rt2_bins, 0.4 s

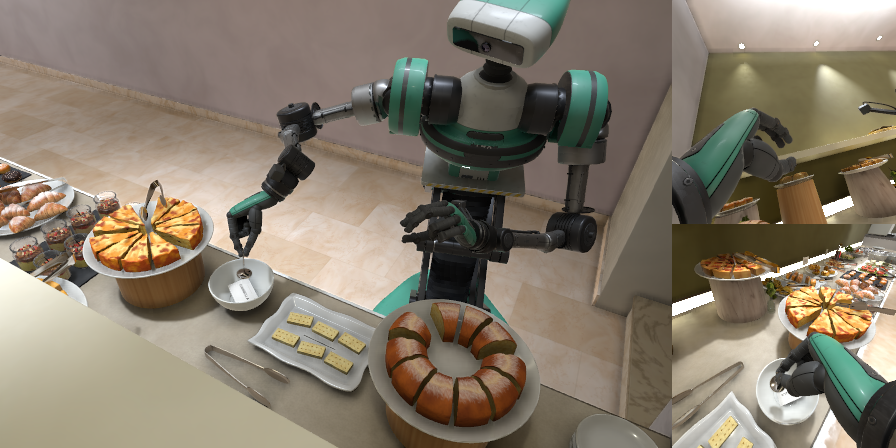R 526 -491 166, 53 8 -84, 12 -99 -1, 0, tips 15 43 124, 18 51 125, 7 45 63, -10 43 56, -22 42 51. L 526 -145 281, 54 -83 -14, -21 2 -98, 21, tips 15 -29 125, 24 -64 126, 7 -65 125, -10 -40 66, -21 -39 59. Camera 1218 -126 809, -78 -18 -60, -23 97 0

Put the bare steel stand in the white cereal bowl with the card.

0 124 113 90 126 128 116 255 128 125 130 127 132 130 128 128 128 128 128 128 128 128 128 128 128 128 128 128 128 200 128 128 128 128 128 128 128 128 128 128 128 128 128 128 128
